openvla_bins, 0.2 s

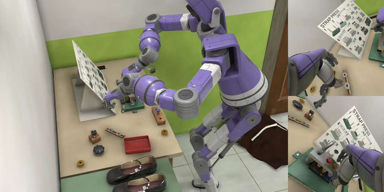R -83 -61 1867, -8 64 76, -97 13 -21, 20, tips 17 21 106, 17 69 107, 7 43 73, -10 40 65. L -134 62 1630, 4 80 60, 93 19 -31, 53, tips 15 -13 124, 24 -80 125, 6 -81 125, -10 -41 66. Base. Camera 1155, -3 -80 -59

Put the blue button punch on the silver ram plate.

133 111 109 127 125 124 49 127 127 128 128 130 128 128 128 128 128 128 129 128 128 128 128 128 128 141 128 128 128 128 128 128 128 128 128 128 128 128 128 128 128
